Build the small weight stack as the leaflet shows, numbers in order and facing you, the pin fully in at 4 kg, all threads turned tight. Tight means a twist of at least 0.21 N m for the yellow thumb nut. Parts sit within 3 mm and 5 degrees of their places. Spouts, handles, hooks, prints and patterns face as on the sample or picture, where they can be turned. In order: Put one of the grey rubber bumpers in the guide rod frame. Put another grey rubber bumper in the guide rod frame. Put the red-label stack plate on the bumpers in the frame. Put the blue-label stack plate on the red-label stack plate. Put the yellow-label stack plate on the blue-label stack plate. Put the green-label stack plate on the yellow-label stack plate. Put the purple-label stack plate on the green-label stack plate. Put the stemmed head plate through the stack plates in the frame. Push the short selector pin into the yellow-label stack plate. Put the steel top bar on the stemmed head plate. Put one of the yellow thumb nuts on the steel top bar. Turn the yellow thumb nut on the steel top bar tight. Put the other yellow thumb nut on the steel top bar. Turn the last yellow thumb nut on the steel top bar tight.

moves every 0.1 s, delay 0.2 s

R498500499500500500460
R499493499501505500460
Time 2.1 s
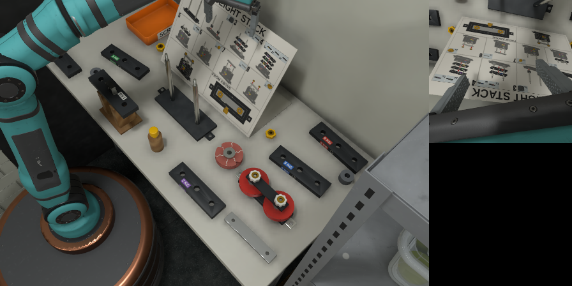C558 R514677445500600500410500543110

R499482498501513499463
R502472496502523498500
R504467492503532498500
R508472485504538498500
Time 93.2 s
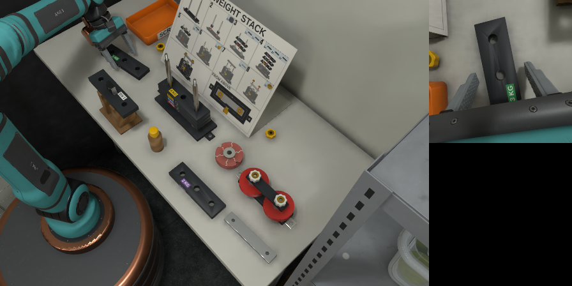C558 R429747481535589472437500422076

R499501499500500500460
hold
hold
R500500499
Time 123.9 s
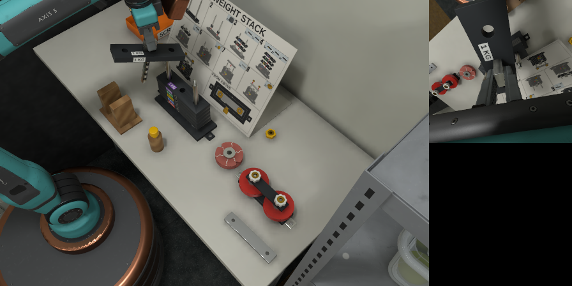C558 R466677429507600493473509596014

R520499500498531492500
R517501500498531492500
R516504500499530491500
R513507500499530490500
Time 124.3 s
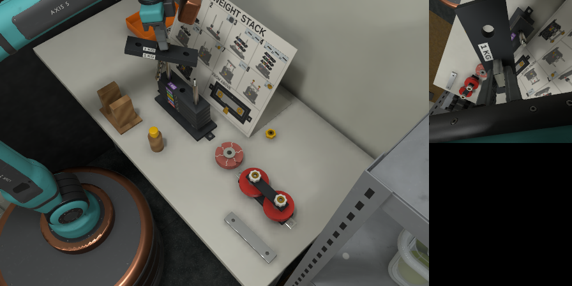C558 R474677429512598486511512599014

R511509499500530490500
R508511499500530490500
R506513499501530489500
R504514499500527489500
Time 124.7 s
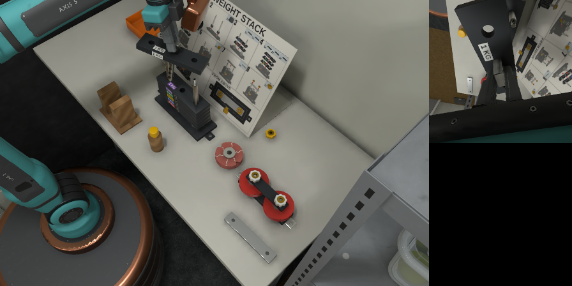C558 R479680429518597481547509588014

R501513499501523490500
R499508499501515494500
hold
R498498499
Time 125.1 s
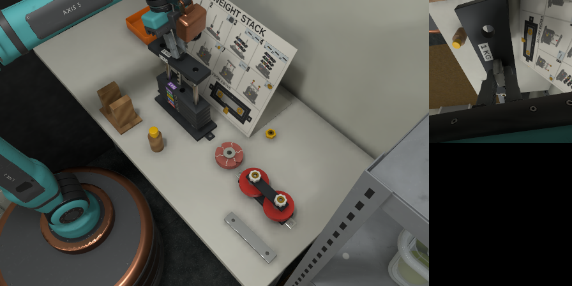C558 R481686429522594475572501569014

hold
hold
R498504499
R498510499499501499500
R498515499
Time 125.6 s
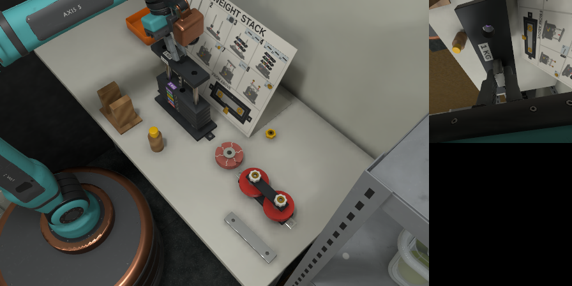C558 R481687429522594475575500567014

R498514500
R498513500
R499512500
R499514499
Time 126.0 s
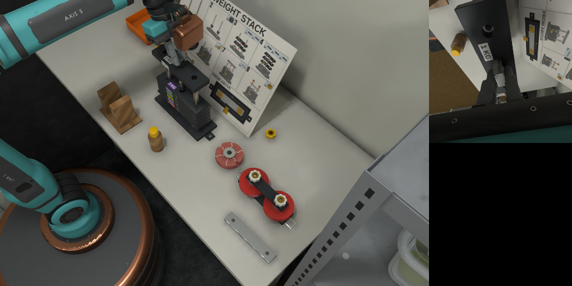C558 R481692428523594474575500566014

R499517499
R498524500
R498530499
R498534500
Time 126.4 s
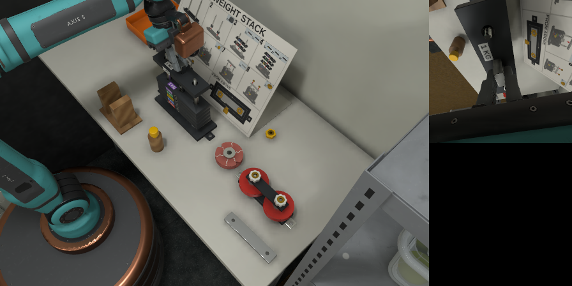C558 R481698428523594474575500566014

R498532499
R499525500
R499517500
hold
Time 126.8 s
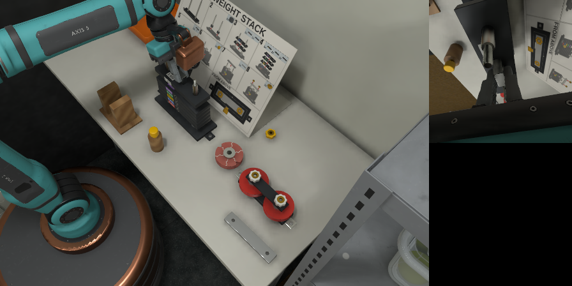C558 R481710428523594474575500566014

R498502500
hold
hold
R499502499500500500520
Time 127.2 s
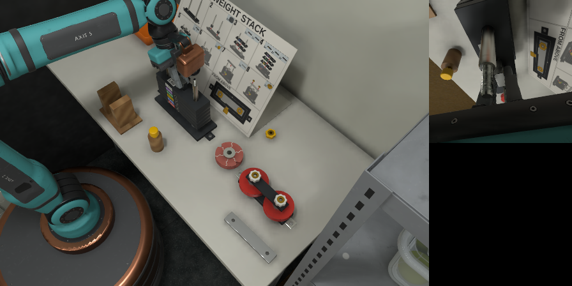C558 R481714428523594474575500566014

hold
hold
hold
hold
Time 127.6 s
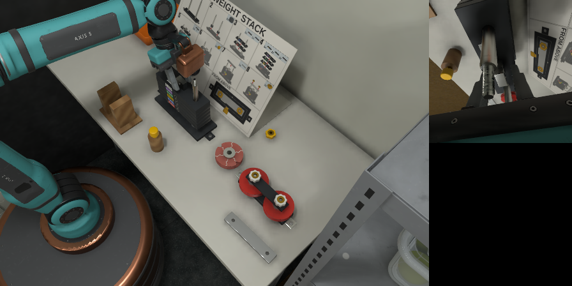C558 R481714428523594474575500566034

hold
R499489499500500500516
R499476498499501500500
R497464494495504498500
R494462488489508495500
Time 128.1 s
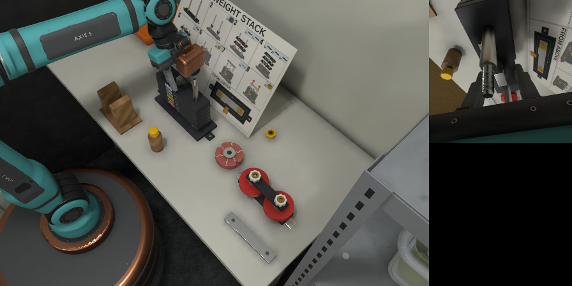C558 R481711428523594474575500566050

R487474477484511493500
R479489467482512491500
R472507456481512491500
R467519450481512490500
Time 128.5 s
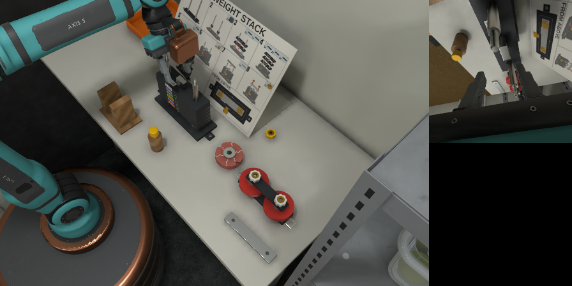C558 R478701422525587458582504557050

R465527448481512490500
R466531451482512489500
R472536459482511489500
R479540468483510489500
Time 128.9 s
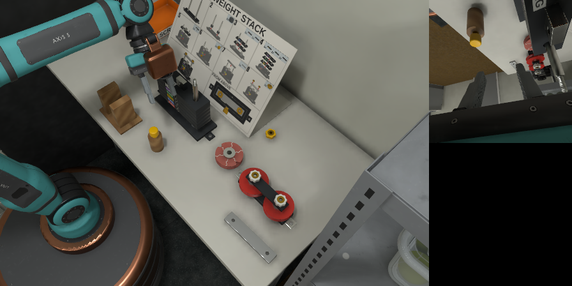C558 R467708406528572437590504544050

R488538480485508491500
R493531488489506493500
R497519495
hold
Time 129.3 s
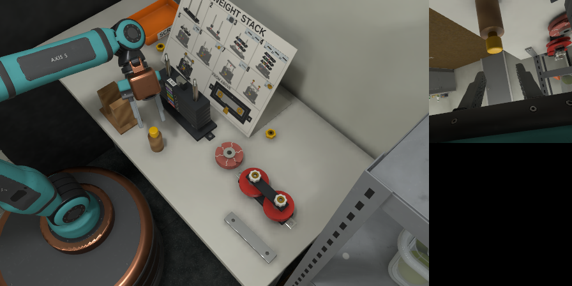C558 R462720397528556422594501535050

hold
hold
R500510500
R501519500
R501525500
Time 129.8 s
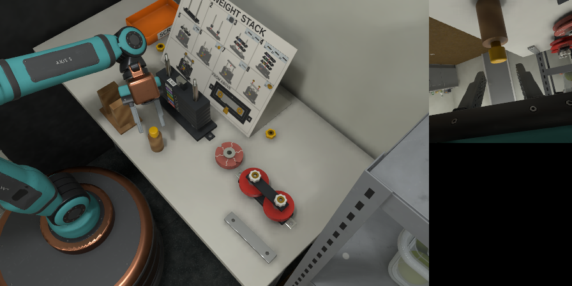C558 R461723397528554421594500533050

R501522500
R500514500
hold
R499503500
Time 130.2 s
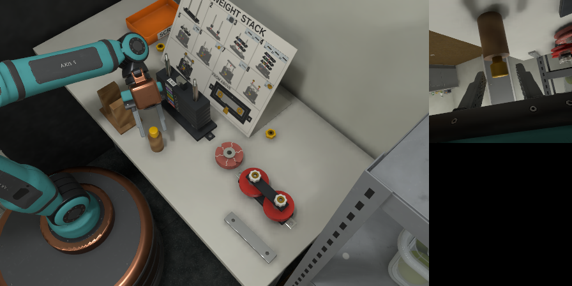C558 R462730397528554421594500533050

R499502499500500500460
R499501499
hold
hold
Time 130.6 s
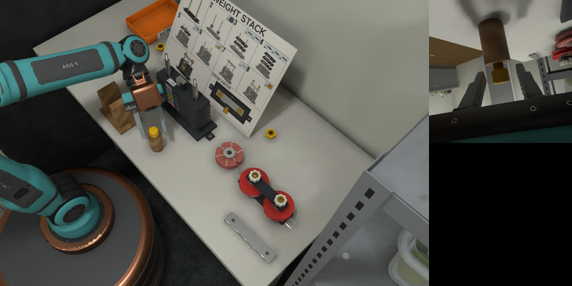C558 R462731397528554421594500533033

hold
hold
R499489500
R499475500
R500457500
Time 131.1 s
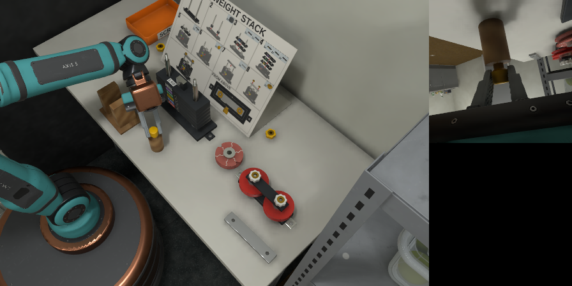C558 R462730397528554421594500533024

R500447499501500499500
R500454500507501495500
R499469501513503490500
R498486503522505485500
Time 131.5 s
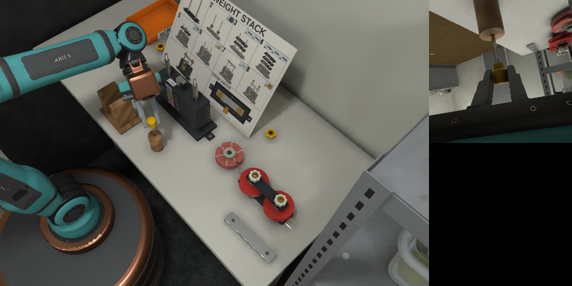C558 R462715397528556422594498533024

R497497505528507482500
R495505507533509481500
R495510508535511482500
R495514509536512484500
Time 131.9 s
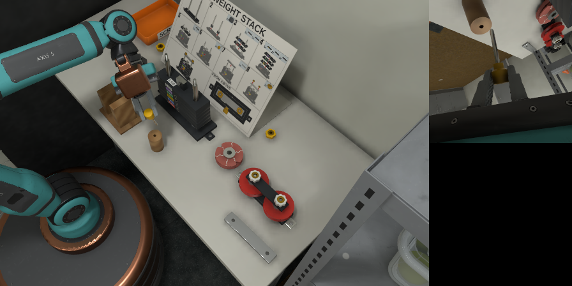C558 R461712399535570438594472522024

R495516510537513486500
R496517510537514488500
R497517511537515490500
R498518511537515493500
